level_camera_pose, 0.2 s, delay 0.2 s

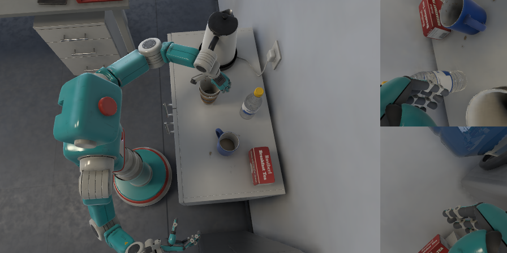R -8 781 -49, 52 -11 85, 86 10 -51, 63, tips 10 -8 81, 14 69 82, 3 70 83, -8 70 80, -19 69 68. L 106 837 437, 6 93 36, -71 -21 67, 46, tips 10 -4 83, 14 -59 84, 3 -59 83, -8 -59 81, -19 -59 71. Camera 1018, 0 95 31, 100 0 0
R498695238552489585586510449063t500500500i500500500m500500500r500500500l500500500 L526709359506593536429479567046t500500500i500500500m500500500r500500500l500500500

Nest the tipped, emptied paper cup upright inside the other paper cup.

L518698360528591531426500568063t500511498i500490499m500489500r500489499l501492497
